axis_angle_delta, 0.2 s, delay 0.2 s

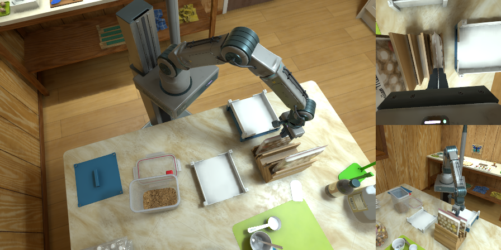R 618 119 202, 0 -1 -100, -86 50 -1, 3. Base. Camera 595 -475 1196, -30 31 -90, 75 67 -2

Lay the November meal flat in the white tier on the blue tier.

position: -0.1 0.1 3.5; rotation: 0.30 0.54 0.78 0.4; gripper: 0.0
base: 0.0 0.0 0.0
